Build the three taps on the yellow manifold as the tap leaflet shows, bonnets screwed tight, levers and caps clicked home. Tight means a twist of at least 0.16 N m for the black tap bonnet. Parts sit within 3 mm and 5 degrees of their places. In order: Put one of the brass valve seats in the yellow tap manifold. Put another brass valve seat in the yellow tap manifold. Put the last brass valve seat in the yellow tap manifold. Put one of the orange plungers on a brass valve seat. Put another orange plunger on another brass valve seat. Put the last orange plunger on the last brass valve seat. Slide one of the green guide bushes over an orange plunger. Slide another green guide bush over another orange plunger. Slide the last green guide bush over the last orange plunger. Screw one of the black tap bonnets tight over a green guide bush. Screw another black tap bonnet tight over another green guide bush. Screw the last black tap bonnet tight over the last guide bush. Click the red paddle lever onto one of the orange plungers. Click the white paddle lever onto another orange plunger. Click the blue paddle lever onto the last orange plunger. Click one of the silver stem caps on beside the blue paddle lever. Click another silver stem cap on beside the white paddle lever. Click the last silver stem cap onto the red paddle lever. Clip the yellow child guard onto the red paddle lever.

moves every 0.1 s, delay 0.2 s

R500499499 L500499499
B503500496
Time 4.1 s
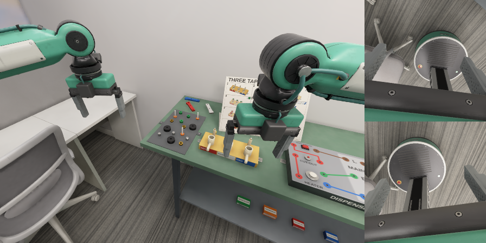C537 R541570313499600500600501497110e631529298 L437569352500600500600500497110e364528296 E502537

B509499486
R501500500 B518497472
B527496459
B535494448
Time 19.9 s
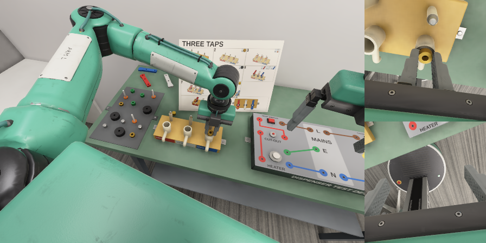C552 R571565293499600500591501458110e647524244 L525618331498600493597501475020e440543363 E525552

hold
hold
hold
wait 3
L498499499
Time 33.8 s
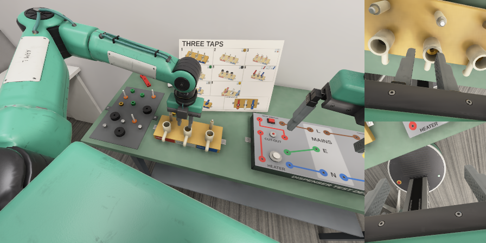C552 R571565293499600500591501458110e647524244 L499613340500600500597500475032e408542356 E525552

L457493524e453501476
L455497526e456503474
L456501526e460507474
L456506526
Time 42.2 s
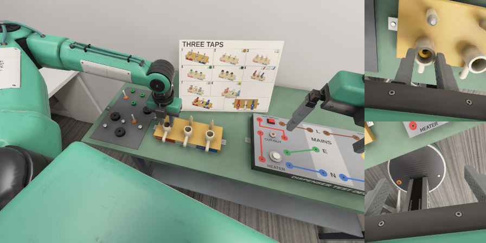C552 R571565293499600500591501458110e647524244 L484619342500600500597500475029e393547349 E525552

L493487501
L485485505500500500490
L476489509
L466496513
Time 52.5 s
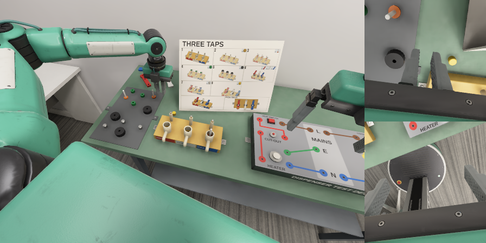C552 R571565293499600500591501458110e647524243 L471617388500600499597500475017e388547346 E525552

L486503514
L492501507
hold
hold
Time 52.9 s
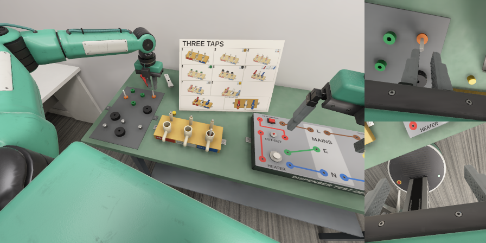C552 R571565293499600500591501458110e647524243 L462619397500600500597500475017e387548345 E525552

hold
hold
hold
L502498498
hold
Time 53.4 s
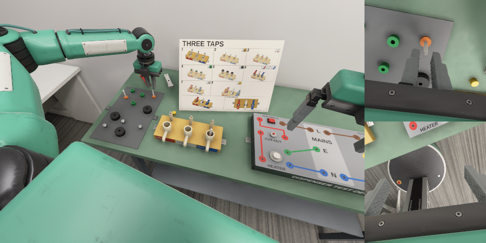C552 R571565293499600500591501458110e647524243 L462619398500600500597500475017e387548345 E525552

hold
hold
L500505499
L500510499
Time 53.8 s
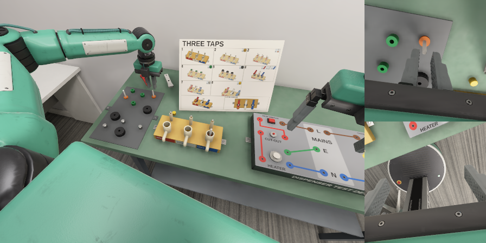C552 R571565293499600500591501458110e647524243 L462619398500600500597500475017e387548345 E525552

L500514499
L500513499
L500511498
L500506499
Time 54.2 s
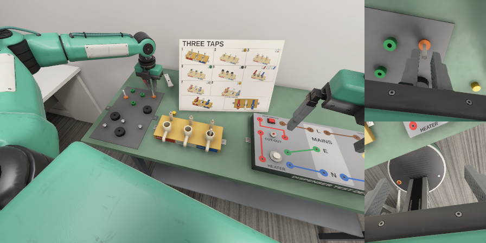C552 R571565293499600500591501458110e647524243 L462625398500600500597500475017e387550345 E525552

L500502499
hold
L500499499500500500483
L500499499
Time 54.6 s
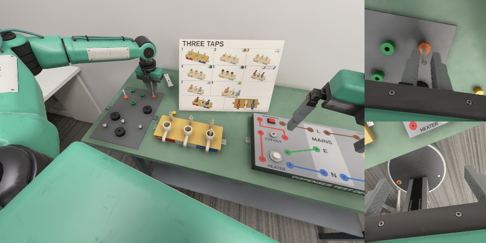C552 R571565293499600500591501458110e647524243 L462627398500600500597500475017e388551346 E525552

hold
hold
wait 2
L502494495
L505489491
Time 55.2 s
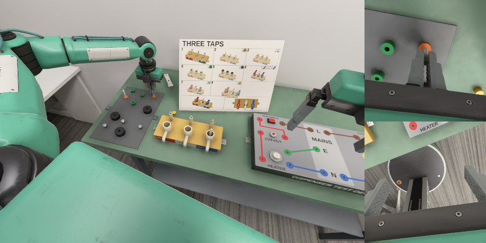C552 R571565293499600500591501458110e647524243 L462627398500600500597500475005e388551346 E525552

L511484484
L516479476e502492501
L521475469e504490502
L524474464e506489503
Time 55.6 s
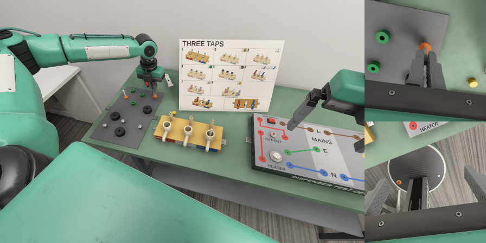C552 R571565293499600500591501458110e647524243 L466621391500600500597500475005e387549345 E525552

L525474462e507491504
L524473462e510489505
L524475462
L525478463
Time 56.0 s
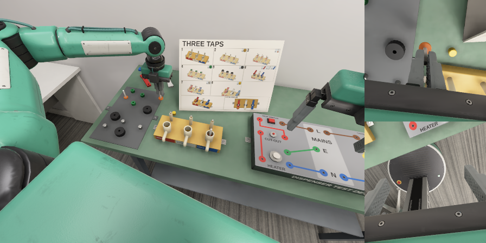C552 R571565293499600500591501458110e647524243 L477610376500600500597500475005e389544346 E525552

L525483463
L525488462
L525494462e523492511
L525500462e527493512
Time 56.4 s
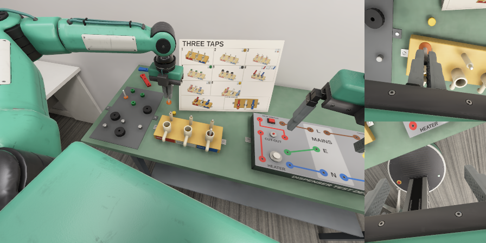C552 R571565293499600500591501458110e647524243 L488602361500600500597500475005e396540350 E525552

L524506463e528496512
L524509464e530497512
L521511468500500500500e529501512
L517511473e526503510
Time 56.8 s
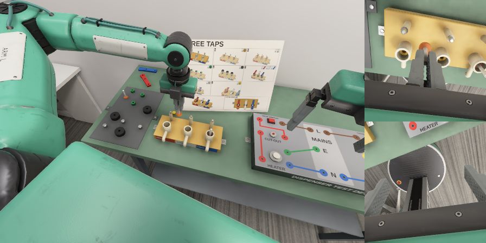C552 R571565293499600500591501458110e647524244 L499604345500600500597500475005e407537355 E525552

L512509481
L507505488
L503502494
hold
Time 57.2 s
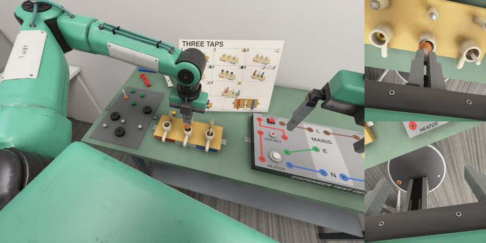C552 R571565293499600500591501458110e647524243 L504609336500600500597500475005e415538358 E525552

hold
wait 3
L498499500
hold
L499500499
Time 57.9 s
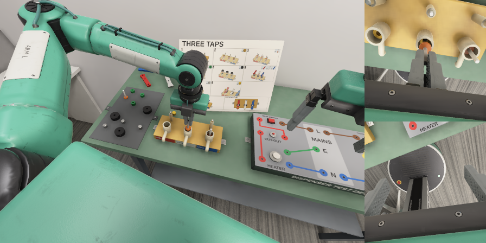C552 R571565293499600500591501458110e647524243 L504609336500600500597500475005e415539358 E525552

hold
hold
hold
L500500500
L500502500
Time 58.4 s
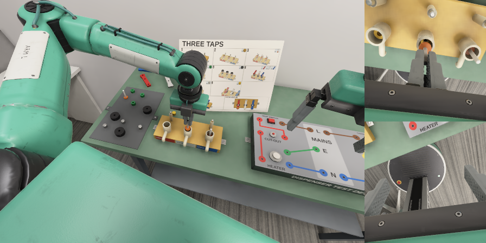C552 R571565293499600500591501458110e647524243 L504609336500600500597500475005e415539358 E525552

L500504500
L500504500
L500504499
L499504499
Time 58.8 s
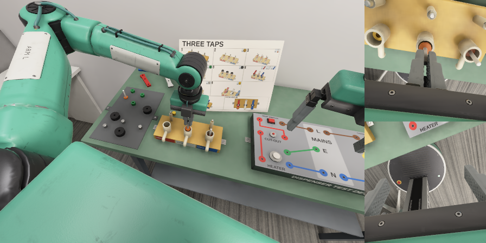C552 R571565293499600500591501458110e647524243 L505611337500600500597500475005e416540358 E525552

L499504499
L499504499
L500505499
L500505499
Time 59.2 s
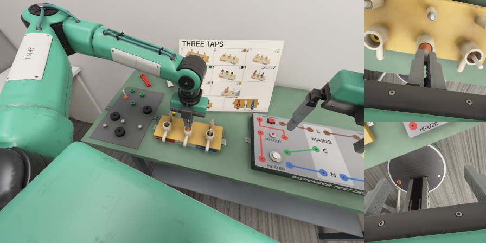C552 R571565293499600500591501458110e647524243 L504613337500600500597500475005e416541358 E525552

L500504499
L499503499
L499502499
hold
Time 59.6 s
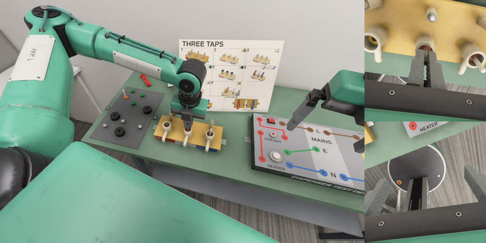C552 R571565293499600500591501458110e647524243 L504615337500600500597500475005e416542359 E525552

hold
hold
L500499499500500500512
hold
hold
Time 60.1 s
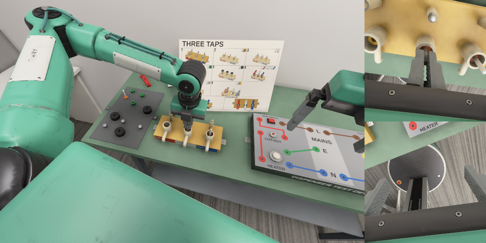C552 R571565293499600500591501458110e647524243 L504615337500600500597500475011e416542359 E525552

hold
L500494500
L500486499
L497480501
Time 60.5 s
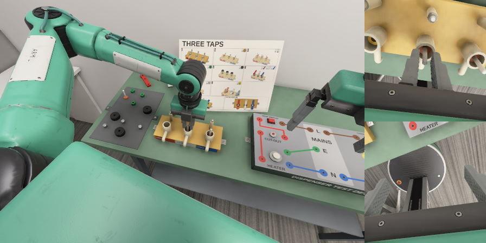C552 R571565293499600500591501458110e647524243 L505614337500600500597500475017e416542359 E525552

L493480503
L486482509e481493493
L477486516e472495489
L468491523e463501485
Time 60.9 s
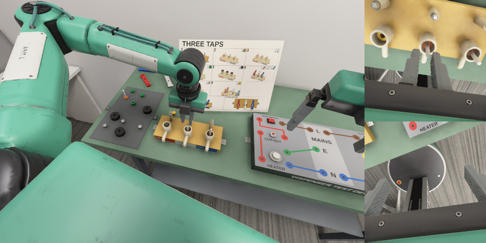C552 R571565293499600500591501458110e647524244 L502607339500600500597500475017e411538357 E525552

L462495529e458507482
L458498532e457509479
L457501533e458508477
L457504533500500500500
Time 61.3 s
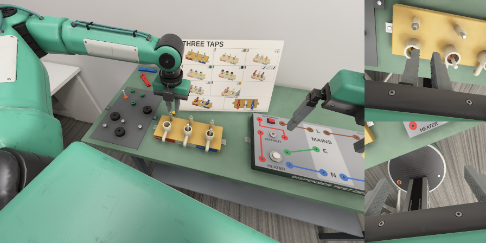C552 R571565293499600500591501458110e647524243 L486604351500600500597500475017e394540349 E525552

L457506533
L457509532
L457510532
L457511533
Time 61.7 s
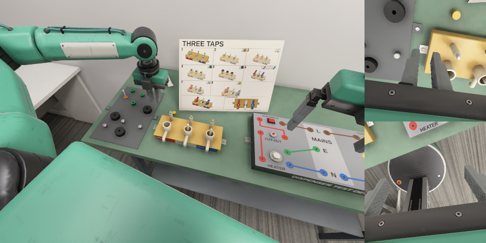C552 R571565293499600500591501458110e647524243 L467607365500600499597500475017e379545338 E525552

L457511533e482507483
L458511532e485504485
L458511532e490504489
L459511532e491506491
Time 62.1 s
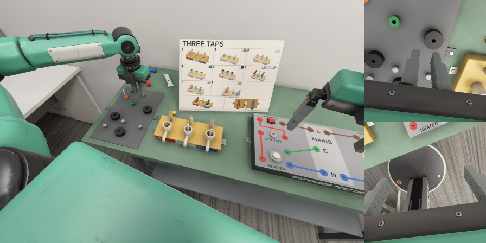C552 R571565293499600500591501458110e647524243 L449612380500600499597500475017e370549330 E525552

L461511531e495503494
L466509526501500500500
L474507520
L483505512
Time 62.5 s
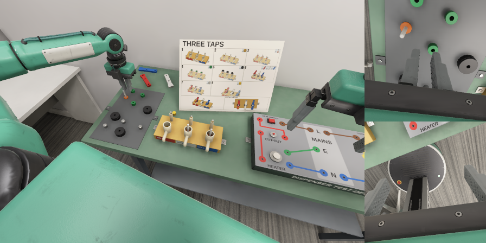C552 R571565293499600500591501458110e648524243 L432617393500600500597500475017e367550327 E525552

L492502505
L498500501
hold
hold
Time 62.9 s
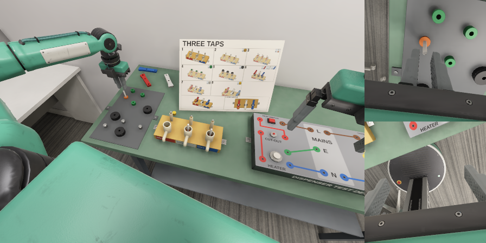C552 R571565293499600500591501458110e647524243 L427619397500600500597500475017e367551326 E525552

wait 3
L501498498
hold
L501498499
hold
hold
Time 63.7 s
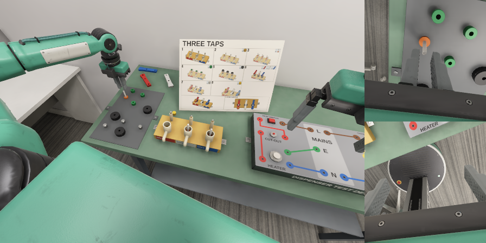C552 R571565293499600500591501458110e647524243 L427619397500600500597500475017e367551326 E525552

L500504498
L499510497
L499514498
L500514499
L501510499
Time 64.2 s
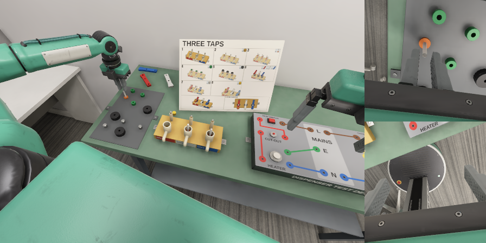C552 R571565293499600500591501458110e647524244 L426623396500600500597500475017e367552326 E525552

L501506498
hold
L500500498
L500499499500500500483
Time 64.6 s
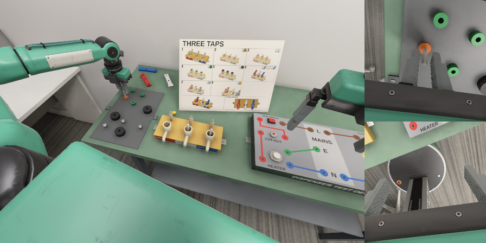C552 R571565293499600500591501458110e647524243 L427627396500600500597500475017e367552327 E525552

hold
hold
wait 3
L504492495
L509486490
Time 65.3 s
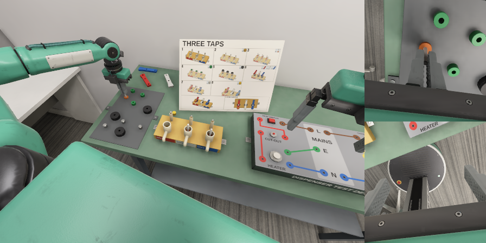C552 R571565293499600500591501458110e647524243 L427627396500600500597500475005e367552327 E525552

L517480483
L524478475
L532478468
L537479464
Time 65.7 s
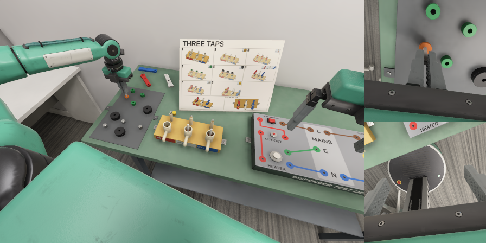C552 R571565293499600500591501458110e648524243 L432621391500600500597500475005e367552326 E525552

L539480462e507492508
L539483461e510490511
L539485461
L539487461
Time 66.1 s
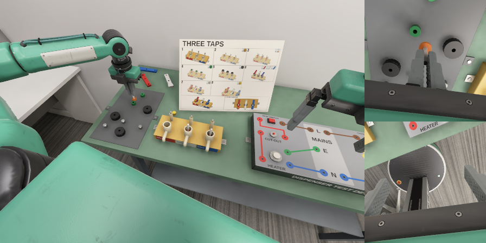C552 R571565293499600500591501458110e647524244 L447613376500600501597500475005e369549329 E525552

L538489461
L538492461
L539494462e529490524
L538497463e530488524
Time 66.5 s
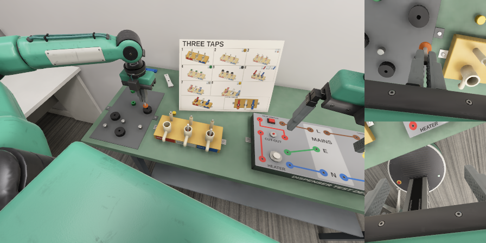C552 R571565293499600500591501458110e647524244 L464608360500600500597500475005e376546336 E525552

L533501466
L527503472
L519503480
L512503488500500500500
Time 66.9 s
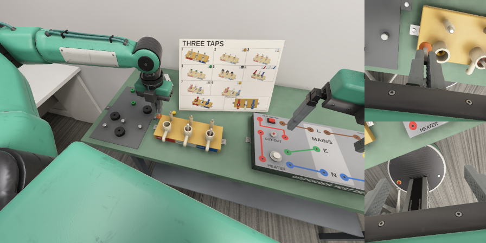C552 R571565293499600500591501458110e647524244 L479607346500600500597500475005e388542345 E525552

L505502494
hold
hold
hold
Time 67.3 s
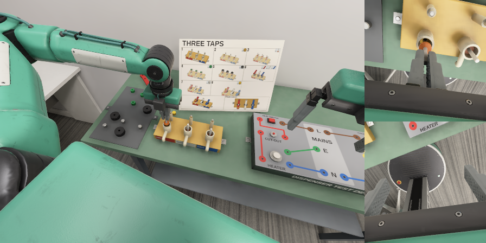C552 R571564293499600500591501458110e647524243 L484608341500600500597500475005e392542348 E525552

hold
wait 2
L499500500
hold
hold
